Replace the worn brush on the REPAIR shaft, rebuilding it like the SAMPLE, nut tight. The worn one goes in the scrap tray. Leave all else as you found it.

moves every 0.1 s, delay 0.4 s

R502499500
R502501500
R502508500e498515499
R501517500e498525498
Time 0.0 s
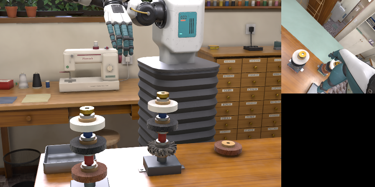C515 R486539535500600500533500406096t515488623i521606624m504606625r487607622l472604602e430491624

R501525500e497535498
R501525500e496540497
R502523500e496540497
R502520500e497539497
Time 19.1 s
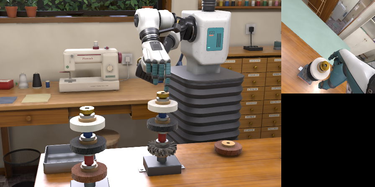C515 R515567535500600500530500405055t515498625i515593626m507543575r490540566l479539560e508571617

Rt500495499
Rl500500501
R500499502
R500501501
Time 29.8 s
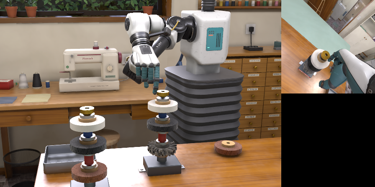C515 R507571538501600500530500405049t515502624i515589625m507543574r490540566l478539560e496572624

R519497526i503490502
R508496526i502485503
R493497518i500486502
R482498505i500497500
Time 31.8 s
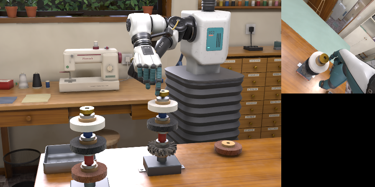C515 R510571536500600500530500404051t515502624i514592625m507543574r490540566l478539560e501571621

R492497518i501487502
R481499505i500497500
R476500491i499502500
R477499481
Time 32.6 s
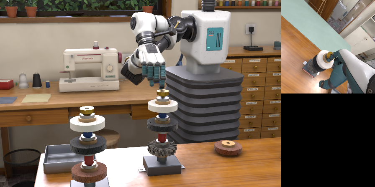C515 R510570544500600500530500405046t515502624i517582626m507543574r490540566l478539560e494573627

R525497511i500498500
R525497521i501496501
R518497526i502491502
R507497526i502486503
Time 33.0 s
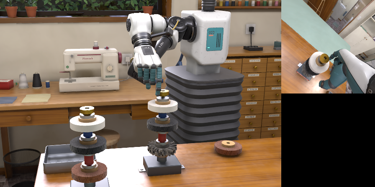C515 R510571535500600500530500405052t515502624i514595625m507543574r490540566l478539560e501571621

R492497517i500487502
R482498505i500496501
R477499491i500501500
R477499482i499505499
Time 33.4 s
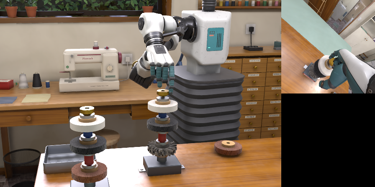C515 R519570543500600500530500405053t515502624i515596625m507543574r490540566l478539560e502576623

R483499477i498510499
R495500477i498514498
R510499485i499512498
R520497498i500501500
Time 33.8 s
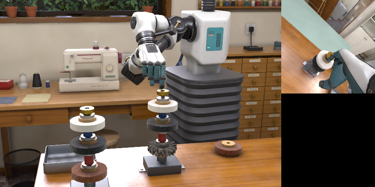C515 R510570544500600500530500405045t515502624i517581626m507543574r490540566l478539560e494573627

R525497512i501497501
R525497521
R519497526i503490502
R508497526i502485503
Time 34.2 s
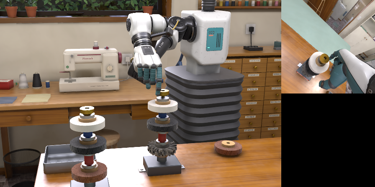C515 R510570535500600500530500405053t515502624i514596624m507543574r490540566l478539560e501571621

R493498517i500487502
R482499505i499497500
R476499491i499502499
R476499482i499504499
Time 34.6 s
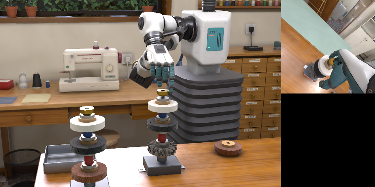C515 R519570543500600500530500405052t515502624i516595625m507543574r490540566l478539560e502576623

R483498477i498510499
R494499477i499513499
R501499485i500510499
Ri500502500
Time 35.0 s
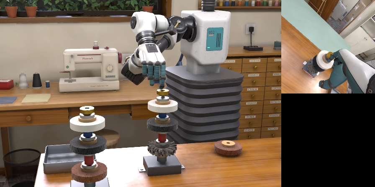C515 R510570544500600500530500405045t515502624i516581626m507543574r490540566l478539560e494573627

Ri500498500
Ri500497501
hold
hold
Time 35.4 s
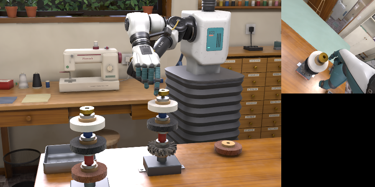C515 R507570535500600500530500405052t515502624i515595625m507543574r490540566l478539560e500570621

R511499501i500499500
R520498503
R525497511
R528497520
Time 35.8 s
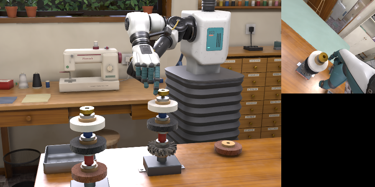C515 R507570536500600500530500404051t515502624i515593626m507543574r490540566l478539560e500570621

R521497526i504491502
R509496527i504484503
R492497517i501490501
R481499504i500498500
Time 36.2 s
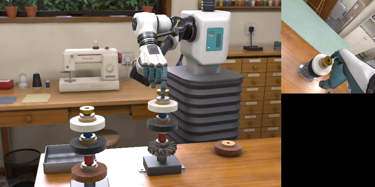C515 R514570537500600500529500404056t515502624i511603623m507543574r490540566l478539560e504573621

R476500490i499503500
R477500482
R484499477i498510499
R495500476i499512499
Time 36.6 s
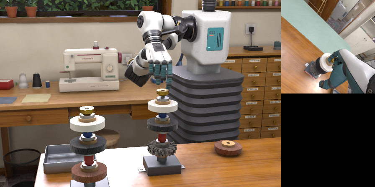C515 R516569546500600499530500404049t515502624i516588626m507543574r490540566l478539560e497575626

R507499478i499507499
R514497482t500502499i500497497
R522497487t501509493i500487487
R524498491t501513484i501485483
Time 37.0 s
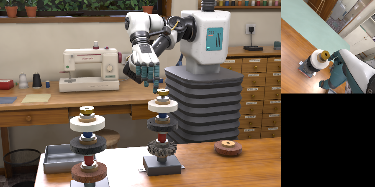C515 R507570538501600500530500404050t515502624i515591625m507543574r490540566l478539560e497571624

R517500495t500511484i501490486
R506502499t499502491i501497494
R500504501t499500499i500501500
R499504502t500504499i500496499m500500498r500500499l500500499
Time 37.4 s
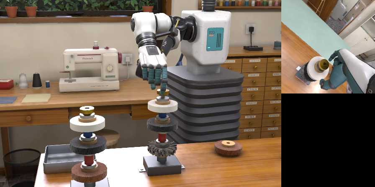C515 R514570530500600500530500405039t516508620i515583617m507543574r490540566l478539560e509570616

R501502502t500503499i500497499m500500499
R502502502t501506498i501494498m500500498r500501498l501500498
R502502501t501499499i500502501m500500501r500500501l501500501
R501502501
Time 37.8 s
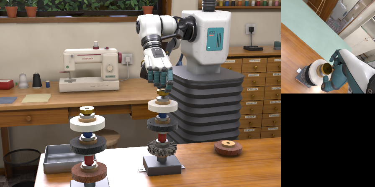C515 R516572529500600500530500405030t515515609i516578608m507543574r490540566l478539560e513570615

hold
hold
hold
Rt501510500i501495500
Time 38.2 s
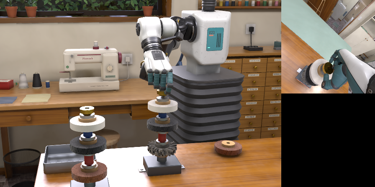C515 R516574529500600500530500404025t516519607i517575607m507543573r490540565l479539559e512572616

hold
Rt500506500i500495500
Rt499495500i500495500
Rt499497499i500498499
Rt500503498i501495498m500500498r500501498l500500498
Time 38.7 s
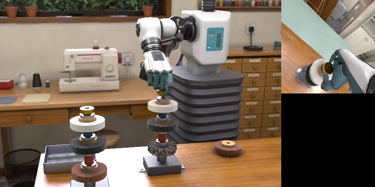C515 R516574529500600500530500404025t517519607i517575608m507543574r490540566l479539560e512572616

Rt501509497i502492496m500500497r500500497
Rt501510497i501491496m500500497r500500497l501500497
Rt501510497i502489496m500500497r500500497
Rt501511497m500500497r500500497l501500497
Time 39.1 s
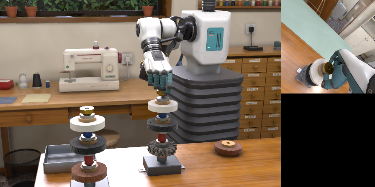C515 R516574529500600500530500404022t516520607i517570608m507543574r490540566l479539560e512572616

Rm500500497r500500497
Ri501488496m500500497r500500497l500500498
Rm500500497r500500497l500500498
hold
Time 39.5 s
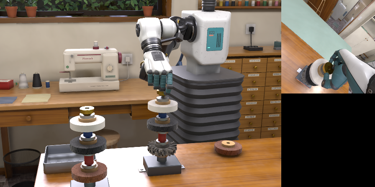C515 R516574529500600500530500404019t517522606i517569607m507543571r490540563l479539557e512572616

R501498502500498500500i502488495m500500497r500501498l500501498
R501498502500492500500
R501498501500484500500
R501498501500472500500m500501499r499501499l500501499
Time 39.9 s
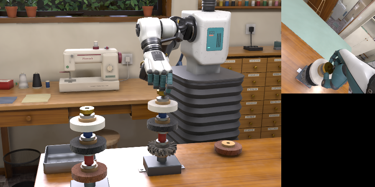C515 R516574529500600500530500404019t517522607i517569608m507544567r490540559l479540554e512572616

R501498502500462500500
R501497502500461500500
R501497501500464500500t500510497r500501499l500501499
R501496501499472500500
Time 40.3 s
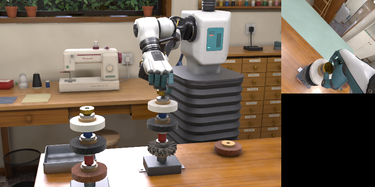C515 R516574529500600500541500409019t517522607i517569608m507544564r490541558l479541552e511570616

R501494502499487500500
R501494502
hold
R500497503500500500500
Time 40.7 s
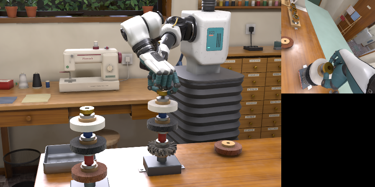C515 R516574529500600501583500444019t517522607i517569608m507544563r490542557l478542551e513557610

hold
hold
hold
hold
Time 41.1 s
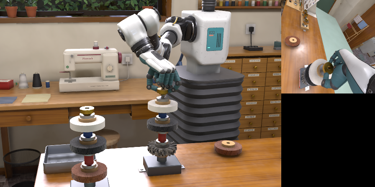C515 R516573529500600500589500454019t517522607i517569608m507544563r490542556l478542551e515552608

R501497503
hold
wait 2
R501493503
R503487502t499510496r500501500
